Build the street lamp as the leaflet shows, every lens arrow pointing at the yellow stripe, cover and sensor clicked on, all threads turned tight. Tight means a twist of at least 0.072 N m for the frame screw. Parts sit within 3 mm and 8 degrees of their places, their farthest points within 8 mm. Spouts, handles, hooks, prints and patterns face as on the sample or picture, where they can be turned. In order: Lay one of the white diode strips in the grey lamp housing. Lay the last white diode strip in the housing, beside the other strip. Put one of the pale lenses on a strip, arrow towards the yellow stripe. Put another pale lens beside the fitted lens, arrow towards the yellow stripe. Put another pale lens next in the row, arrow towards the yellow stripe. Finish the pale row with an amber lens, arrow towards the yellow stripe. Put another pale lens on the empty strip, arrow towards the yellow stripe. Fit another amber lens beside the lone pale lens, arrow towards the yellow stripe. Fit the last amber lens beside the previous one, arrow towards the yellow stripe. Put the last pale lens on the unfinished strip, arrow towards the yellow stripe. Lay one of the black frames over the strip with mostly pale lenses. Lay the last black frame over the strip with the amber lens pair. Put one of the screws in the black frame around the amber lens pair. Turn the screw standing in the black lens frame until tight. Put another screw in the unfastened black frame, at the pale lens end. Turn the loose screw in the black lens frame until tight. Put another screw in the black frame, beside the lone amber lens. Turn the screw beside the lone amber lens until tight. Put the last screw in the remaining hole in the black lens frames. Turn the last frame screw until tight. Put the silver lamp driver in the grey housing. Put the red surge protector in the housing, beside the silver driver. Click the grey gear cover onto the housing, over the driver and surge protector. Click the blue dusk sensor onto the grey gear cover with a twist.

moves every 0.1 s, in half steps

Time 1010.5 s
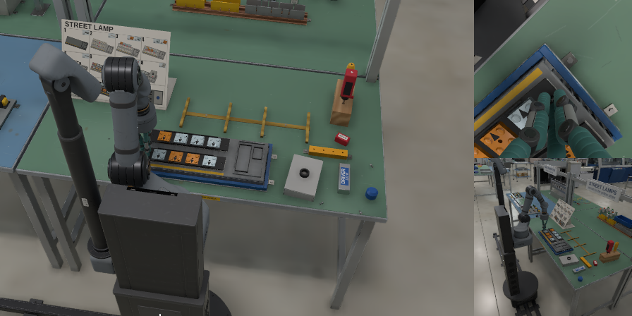C549 R428844553501600500402501522007e428726514

R498500501503612501500
R498500501502612499500
R498500501500610500500
R498500501500606500500
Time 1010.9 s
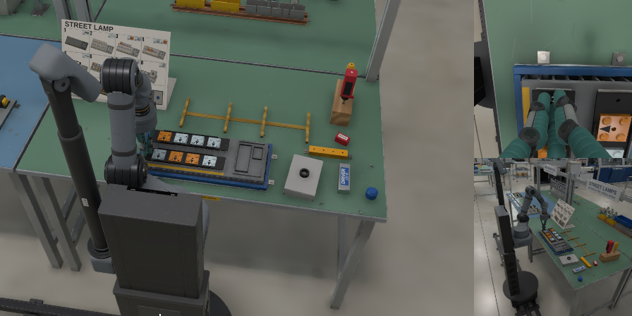C549 R428844553500600500450500587007e427727513

R498500501502580499500
R500500500500464500500
hold
hold
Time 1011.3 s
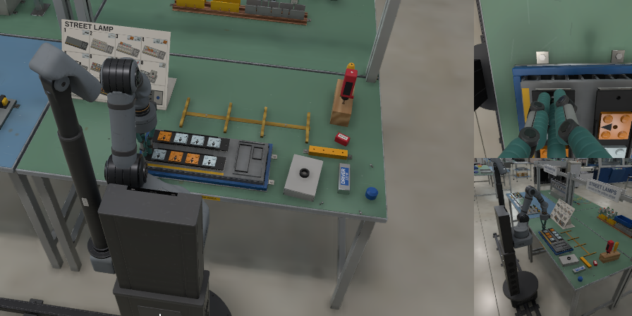C549 R428844553500600500445500583007e427726513

hold
hold
R500500500500546500500
R500500500500592500500
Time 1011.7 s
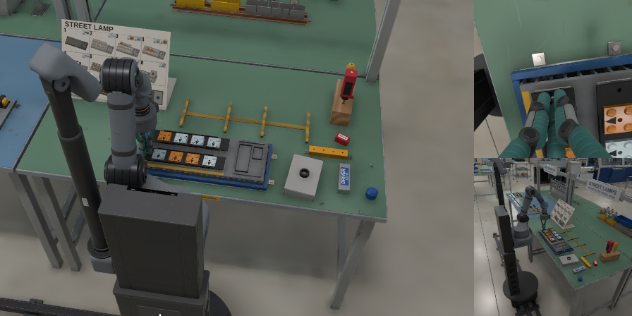C549 R428844553500600500466500594007e426727513

R500500500500608500500
R500500500502608499500
R500500500501608497500
R500500500499600498500
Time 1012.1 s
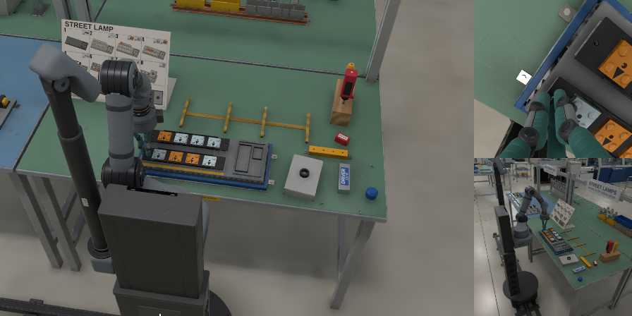C549 R428844553501600500543499590008e426727512

R500500500500564500500
R500500500500524500500
hold
hold
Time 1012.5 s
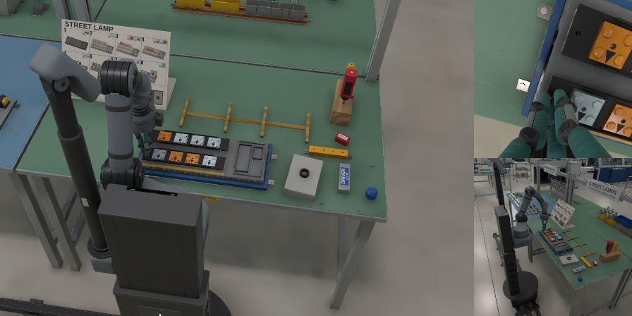C549 R428844553501600500560500580007e425728512

R500500500500500500510
R500500500500500500505
hold
hold
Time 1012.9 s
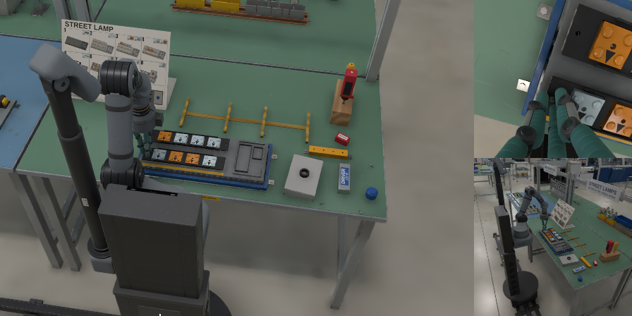C549 R428844553501600500560500580012e425728512

R500496500
R504478499
R513460496500504500517
R546466486500516500500
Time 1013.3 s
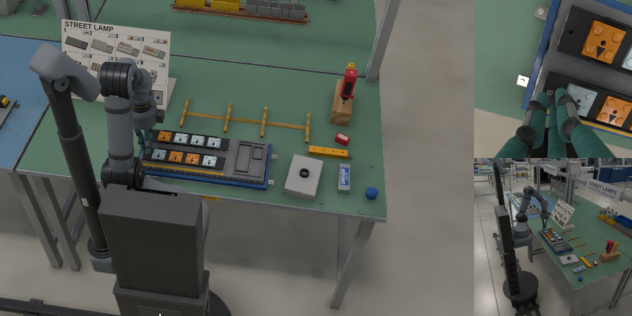C549 R431839552501600501562499579014e426726509

R581482477500530500500
R600494471500536500500
R606500469498536501500
R606502469498536501500
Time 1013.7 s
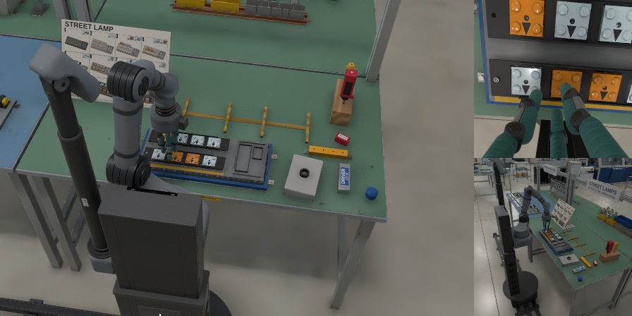C549 R452837546500600500580500560029e433724505

R606500469499538498500
R606500469499538498500
R606500469497536499500
R606502471497536499500
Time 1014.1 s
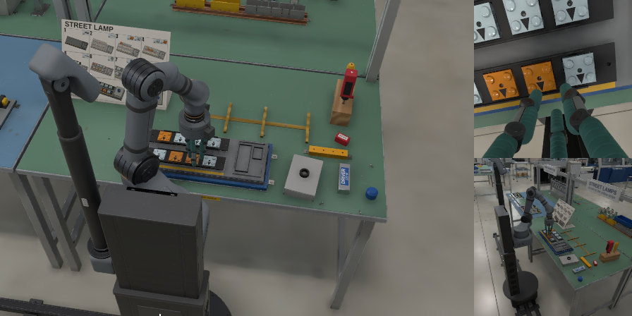C549 R475837540499600500594500535029e443724507

R606502469499536498500
R606500469499536498500
R606500469499536498500
R606500471499536498500e568516508
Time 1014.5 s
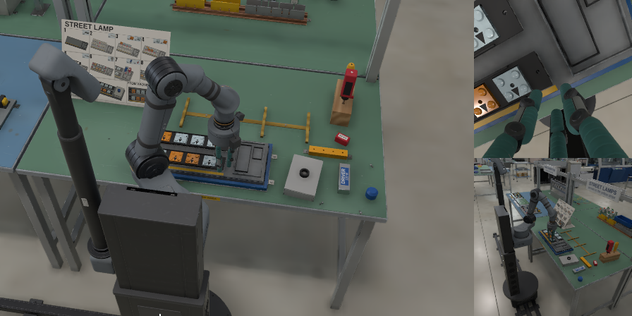C549 R499838533499600501600500509029e457725511

R606500471499538498500
R606500469499538498500
R606500471499536498500
R606500471499536498500
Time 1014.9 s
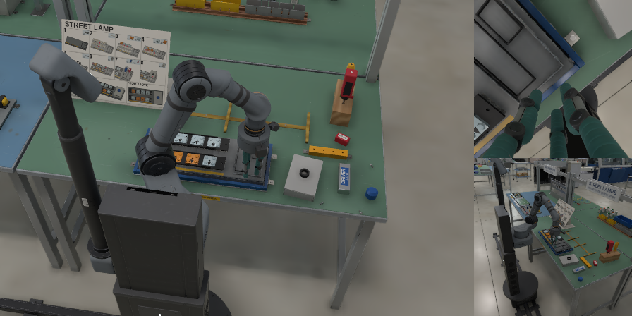C549 R522837526499600500598501480029e474729512

R606500469499536498500
R606500469499536498500
R606500469499536498500
R604500472499536498500
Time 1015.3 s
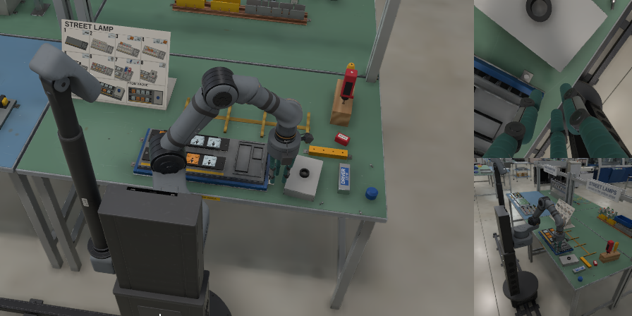C549 R545837520499600500589500454029e492733512

R604500472499536498500
R606502469499536498500
R606502469501536497500
R606500469501536497500
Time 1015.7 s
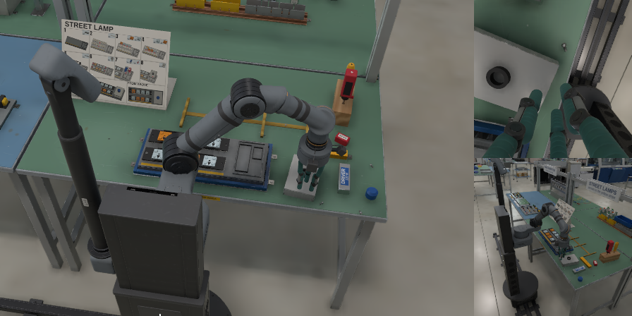C549 R568838513499600500573500432029e511740509

R606500471501536497500
R606500471499536498500
R606500469499536498500
R606500469501536497500
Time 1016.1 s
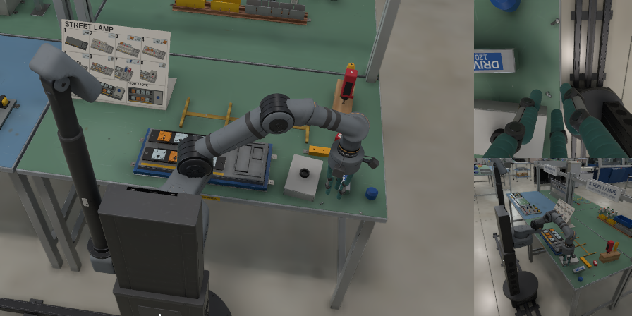C549 R591838506499600499552500414029e531750505

R606502469501536497500
R601512473501534497500
R587526477501530497500
R560542484501520497500
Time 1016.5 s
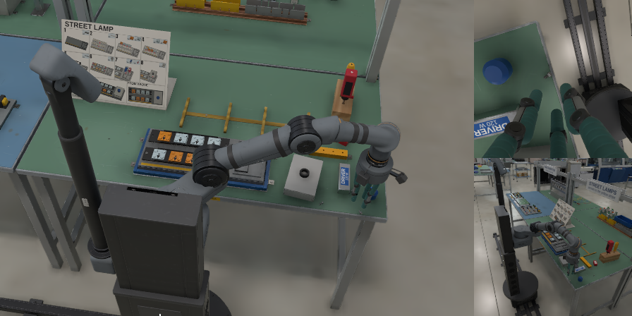C549 R611841500499600500529500404029e551762498

R535554491499510498500
R515556500
R505550503501500497500
R501528502
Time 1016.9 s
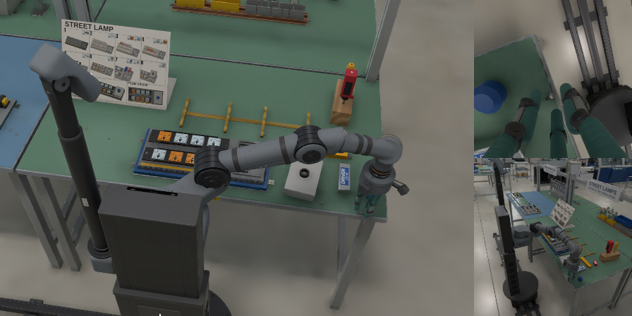C549 R613853500499600500527500404029e556771497

hold
R500500500499500498500
hold
hold
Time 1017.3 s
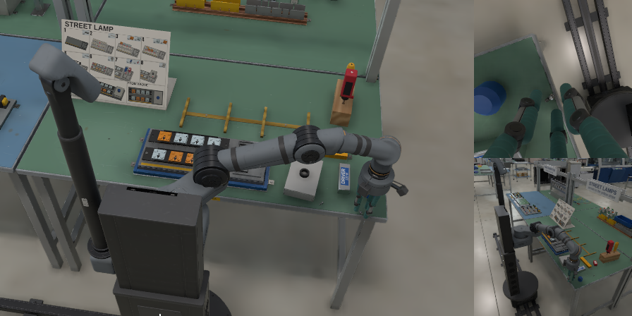C549 R613853500500600500527500404029e555771497

R500500500500500500492
R501504497500498500500
R501508496500496500500
R501510496
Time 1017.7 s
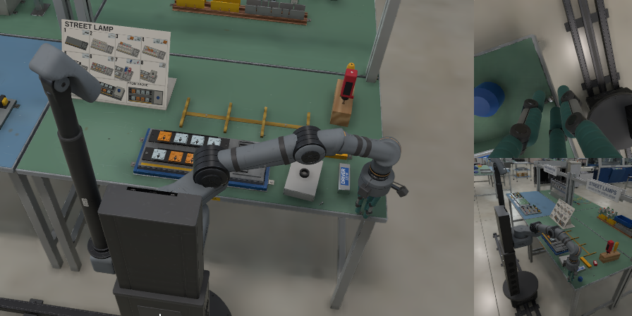C549 R614854499500600500528500404021e555772497

R499510498500498500500
R500510500
R500512500
R500510500
